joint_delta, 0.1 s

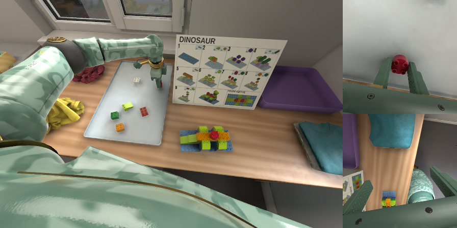R joints 164 77 -126 96 -137 150 -166, 417 -488 356, 0 0 -100, -85 -53 0, 110. L joints 89 34 -93 74 109 -91 -9, 597 230 26, 1 -1 -100, 97 22 1, 30. Torso joints 231. Base. Camera 176 20 507, 46 15 -87, 31 -95 0

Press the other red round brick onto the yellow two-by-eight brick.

L501501500502500499502470 B500500500
